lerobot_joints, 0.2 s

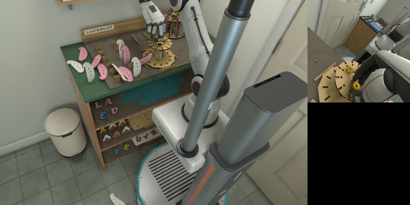R joints 2 42 67 -60 139 116, 598 -65 1010, 0 0 -100, -99 -16 0, 24, tips 21 43 177, 34 89 178, 9 88 177, -13 58 84, -31 57 76. Torso joints 533. Base. Camera -336 526 1699, 55 -37 -75, -49 -87 7
{"j1.pos": 1.9, "j2.pos": 41.5, "j3.pos": 66.6, "j4.pos": -60.4, "j5.pos": 139.0, "j6.pos": 115.5, "grip.pos": 18, "thumb_x.pos": 20.6, "thumb_y.pos": 43.3, "thumb_z.pos": 176.9, "index_x.pos": 34.1, "index_y.pos": 89.5, "index_z.pos": 178.3, "middle_x.pos": 8.7, "middle_y.pos": 87.6, "middle_z.pos": 177.5, "ring_x.pos": -13.2, "ring_y.pos": 57.5, "ring_z.pos": 83.7, "little_x.pos": -30.6, "little_y.pos": 57.1, "little_z.pos": 76.1, "t1.pos": 533.1, "forward.pos": 0.0, "left.pos": 0.0, "turn_left.pos": 0.0}

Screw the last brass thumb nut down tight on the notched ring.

{"j1.pos": 0.4, "j2.pos": 39.2, "j3.pos": 69.9, "j4.pos": -60.9, "j5.pos": 134.3, "j6.pos": 112.2, "grip.pos": 18, "thumb_x.pos": 20.8, "thumb_y.pos": 43.0, "thumb_z.pos": 176.9, "index_x.pos": 34.1, "index_y.pos": 89.6, "index_z.pos": 178.2, "middle_x.pos": 8.7, "middle_y.pos": 89.2, "middle_z.pos": 177.4, "ring_x.pos": -14.2, "ring_y.pos": 56.5, "ring_z.pos": 89.7, "little_x.pos": -30.6, "little_y.pos": 56.1, "little_z.pos": 78.1, "t1.pos": 533.1, "forward.pos": 0.1, "left.pos": -0.1, "turn_left.pos": 0.0}
